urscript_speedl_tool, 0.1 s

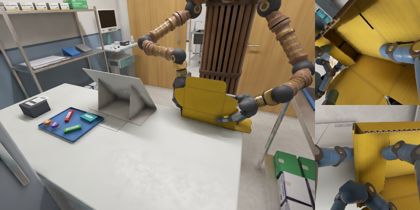R 164 490 820, 21 97 -12, 27 -17 -95, 0, tips 0 -44 179, 45 0 179, 0 -26 113, -45 2 178. L 325 499 714, -77 56 32, 52 83 -21, 117, tips 0 40 179, 97 -4 179, 0 -97 179, -60 -6 179. Base. Camera 549, -2 52 86, 100 4 0

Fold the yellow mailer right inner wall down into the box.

speedl(in_tool([-0.031, -0.031, 0.047, 0.65, -0.70, 0.00]), a=5) # right
rq_move(255) # right
set_thumb([0.000, -0.014, -0.001]) # right
set_index([-0.010, 0.001, 0.010]) # right
set_middle([0.000, 0.000, 0.000]) # right
set_ring([-0.006, -0.020, 0.016]) # right
speedl(in_tool([-0.002, 0.003, -0.003, 0.00, 0.00, 0.00]), a=5) # left
rq_move(86) # left
set_thumb([0.000, 0.000, 0.000]) # left
set_index([0.000, 0.000, 0.000]) # left
set_middle([0.000, 0.000, 0.000]) # left
set_ring([0.000, 0.000, 0.000]) # left
set_base([0.000, 0.000, 0.00])
